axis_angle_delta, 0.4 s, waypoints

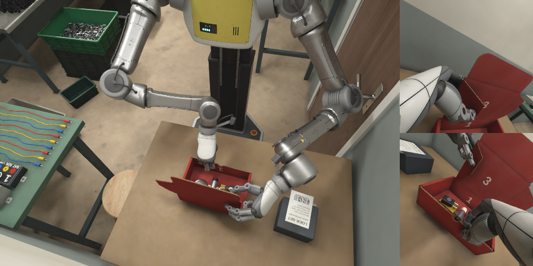R 526 61 913, 1 0 -100, 99 11 1, 0, tips 18 46 133, 26 60 135, 8 58 134, -11 47 60. L 686 175 1024, 6 -88 -47, -100 -7 0, 37, tips 13 -18 134, 25 -71 136, 6 -72 135, -11 -43 72. Base. Camera 925 203 1808, -49 -21 -84, -28 96 -7

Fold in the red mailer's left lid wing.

right position: -0.2 0.0 -0.7; rotation: 0.51 -0.40 0.77 0.6; gripper: 0.1; thumb: 0.3 2.6 -1.2; index: -0.3 -1.3 -0.5; middle: -0.3 -1.2 -0.7; ring: 0.0 0.0 0.0
left position: 0.3 -0.4 -0.1; rotation: -0.14 -0.14 0.98 0.1; gripper: 2.9; thumb: 0.0 0.0 0.0; index: 0.0 1.0 0.0; middle: 0.0 0.6 0.0; ring: 0.0 0.0 -0.1
base: 0.1 0.0 0.0
